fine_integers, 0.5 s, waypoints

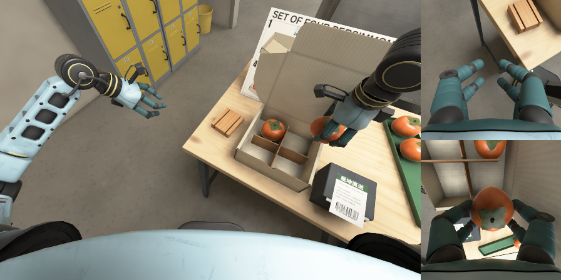R 383 -304 154, 13 -9 -99, 86 -49 16, 60, tips 19 -35 131, 19 41 131, -19 35 131, -19 -31 131. L 499 189 106, 30 -53 -79, -87 -49 0, 23, tips 19 20 131, 19 -19 131, -19 -20 131, -19 20 131. Base. Camera 120 2 526, 51 2 -86, 3 -100 0
38270,-30354,15434,25886,15028,949,5956,1850,-3519,13084,1857,4057,13100,-1857,3516,13086,-1857,-3111,13072,49939,18905,10573,23303,-13574,7995,2345,1856,2019,13104,1857,-1946,13067,-1857,-2023,13137,-1857,1997,13095,0,0,0

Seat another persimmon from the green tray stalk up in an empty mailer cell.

40847,-27601,11925,25851,14977,1335,4459,1887,-2946,12954,1857,3156,13035,-1857,2847,13001,-1857,-2426,12919,49906,18926,10586,23287,-13571,7998,2360,1856,1953,13097,1857,-1956,13062,-1857,-2033,13132,-1857,1973,13085,3,-1,3
